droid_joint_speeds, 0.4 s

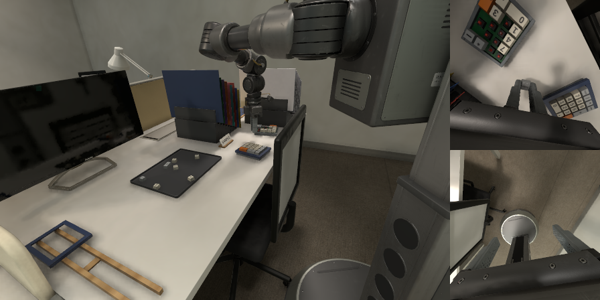R joints 124 25 -103 141 -67 21 -153, 351 -163 1034, 0 0 -100, 0 -100 0, 110. L joints 91 35 -115 91 -66 1 -120, 542 300 806, -1 0 -100, -100 -8 0, 17. Torso joints 709. Camera -436 486 1184, 90 -4 -43, -7 -100 -6

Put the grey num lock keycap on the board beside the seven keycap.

[0.00, 0.00, 0.00, 0.00, 0.00, 0.00, 0.00, 0.00, 0.02, -0.42, -0.24, -0.68, 0.18, 0.36, -1.02, 0.86, 0.000]
